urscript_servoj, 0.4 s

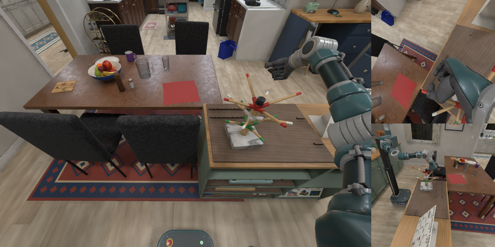R joints 78 46 -57 46 76 -63 91, 772 -393 367, 53 67 -52, 33 -73 -60, 12, tips 17 28 107, 18 66 108, 6 43 74, -10 40 66, -22 39 59. Torso joints 812. Base. Head 0 50. Camera 132 -6 728, 64 0 -77, 0 -100 0
servoj([1.3625, 0.8009, -0.9941, 0.8098, 1.3190, -1.1049, 1.5892])
rq_move(223)
set_thumb([0.017, 0.028, 0.107])
set_index([0.018, 0.066, 0.108])
set_middle([0.006, 0.043, 0.074])
set_ring([-0.010, 0.040, 0.066])
set_little([-0.022, 0.039, 0.059])
set_torso([0.812])
set_base([0.000, 0.000, 0.0000])
set_head([-0.0005, 0.8727])

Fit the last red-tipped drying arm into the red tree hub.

halt
